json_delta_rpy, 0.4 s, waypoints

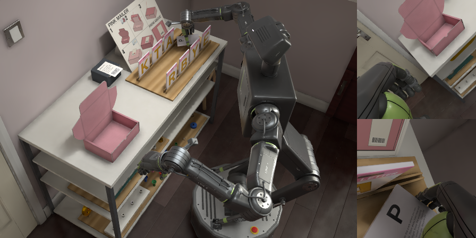R 317 -704 837, -19 6 -98, 8 -99 -8, 96, tips 14 -13 122, 21 99 126, 4 97 125, -12 97 122, -27 93 108. L 441 375 1061, 0 0 -100, -76 65 0, 39, tips 15 -20 124, 21 -74 125, 4 -74 126, -12 -75 122, -27 -77 109. Base. Camera 393 1152 2221, -2 -67 -75, -100 -1 4

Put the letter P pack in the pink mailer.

{"right": {"position": {"x": 4.2, "y": 11.9, "z": 121.3}, "rotation": {"roll": 0.3, "pitch": -0.3, "yaw": 2.9}, "grip": 0.84, "thumb": {"thumb_x": -1.3, "thumb_y": 5.8, "thumb_z": 0.9}, "index": {"index_x": -1.0, "index_y": -2.1, "index_z": 0.0}, "middle": {"middle_x": -0.4, "middle_y": -5.6, "middle_z": -0.2}, "ring": {"ring_x": 0.1, "ring_y": -3.5, "ring_z": 0.3}, "little": {"little_x": -0.4, "little_y": 2.3, "little_z": -0.6}}, "left": {"position": {"x": -0.2, "y": 0.2, "z": 0.0}, "rotation": {"roll": -0.1, "pitch": 0.0, "yaw": 0.0}, "thumb": {"thumb_x": 0.1, "thumb_y": 0.3, "thumb_z": 0.0}, "index": {"index_x": 0.0, "index_y": 0.5, "index_z": -0.8}, "middle": {"middle_x": 0.0, "middle_y": 0.1, "middle_z": 0.0}, "ring": {"ring_x": 0.0, "ring_y": -0.3, "ring_z": -0.1}, "little": {"little_x": 0.1, "little_y": 0.2, "little_z": 0.0}}, "base": {"forward": 0.2, "left": 0.0, "turn_left": 0.0}}
